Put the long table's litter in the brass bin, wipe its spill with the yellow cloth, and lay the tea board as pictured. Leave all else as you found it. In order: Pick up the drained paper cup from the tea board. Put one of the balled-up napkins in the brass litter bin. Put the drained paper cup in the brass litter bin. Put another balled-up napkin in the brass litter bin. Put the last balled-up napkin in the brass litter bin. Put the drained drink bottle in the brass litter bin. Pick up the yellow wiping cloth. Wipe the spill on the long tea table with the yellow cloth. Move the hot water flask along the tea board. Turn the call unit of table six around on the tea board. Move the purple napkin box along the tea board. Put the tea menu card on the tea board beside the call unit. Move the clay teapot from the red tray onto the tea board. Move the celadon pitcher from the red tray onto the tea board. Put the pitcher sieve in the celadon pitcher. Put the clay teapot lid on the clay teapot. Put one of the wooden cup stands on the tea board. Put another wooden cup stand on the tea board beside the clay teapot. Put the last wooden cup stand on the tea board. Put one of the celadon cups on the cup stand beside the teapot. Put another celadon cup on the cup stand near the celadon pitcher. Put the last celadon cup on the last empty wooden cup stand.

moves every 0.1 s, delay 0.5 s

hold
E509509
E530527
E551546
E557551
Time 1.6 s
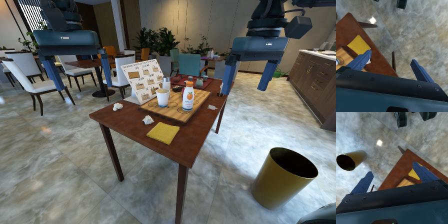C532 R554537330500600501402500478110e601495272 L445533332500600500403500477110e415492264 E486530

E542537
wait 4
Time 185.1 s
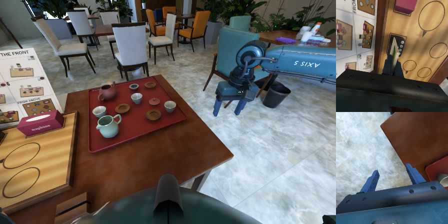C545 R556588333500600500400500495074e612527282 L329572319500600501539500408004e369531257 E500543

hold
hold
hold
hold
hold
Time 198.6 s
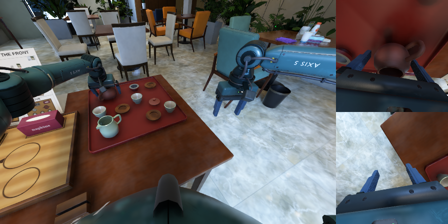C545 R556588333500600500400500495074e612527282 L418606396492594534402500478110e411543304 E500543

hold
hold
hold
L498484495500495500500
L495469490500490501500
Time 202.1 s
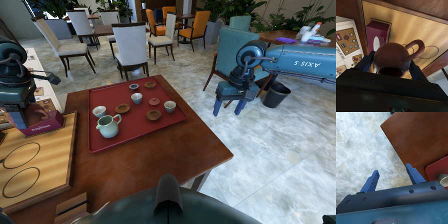C545 R557588333500600500400500495074e612527282 L381581321469594485545500411088e370530260 E500543

L493511483500487500500
L496510492500492500500
L499508497500495500500
L500507499
L500504500
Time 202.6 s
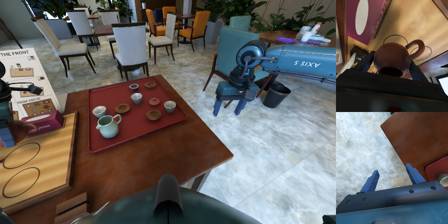C545 R556588333500600500400500495074e612527282 L374587306476594475573501432088e366538248 E500543

L500502500
hold
hold
hold
L500507498499499500500
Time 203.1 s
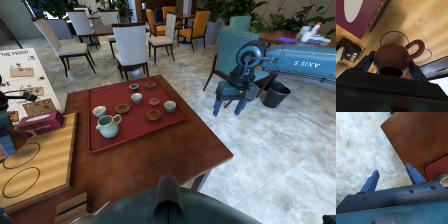C545 R557588333500600500400500495074e612527282 L373591304478594473579501439088e365539247 E500543

L500516496
L499519496
L500518498500500499500
L500514499
L500508500
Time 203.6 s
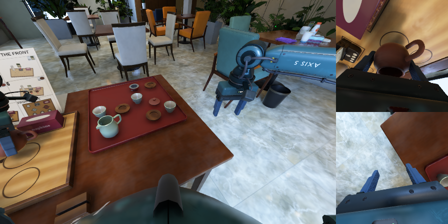C545 R556588333500600500400500495074e612527282 L373593304478594473579500439088e365539247 E500543

L500504500
L500503500500500500522
hold
L500502500
hold
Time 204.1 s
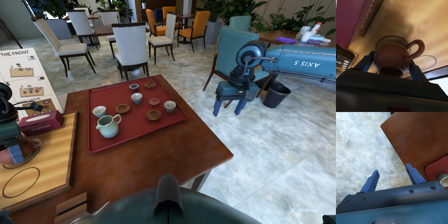C545 R556588333500600500400500495074e612527282 L373601302479594472580499439088e365541246 E500543

hold
hold
hold
hold
L505480506500500501500
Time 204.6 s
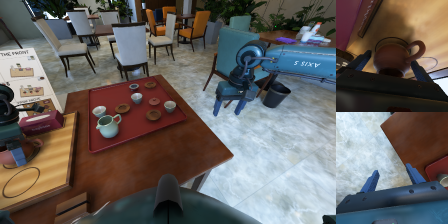C545 R556588333500600500400500495074e612527282 L373602303479594472580499439110e365541246 E500543

L511461513501500501496e503487511
L522461517503500499500e504483515
L532470518504499497495
L540483518505499496500
L546492518506499496495
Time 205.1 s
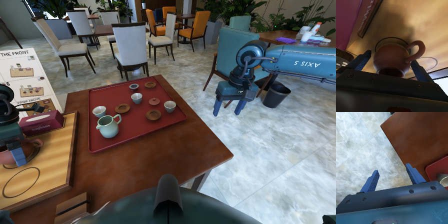C545 R557588333500600500400500495074e612527282 L374599303479594472580500439110e366540247 E500543

L548497518506498496500
L549497519506498495496
L549497519506499495500e512486524
L549496519506499495500e513484523
L549496519507499495500
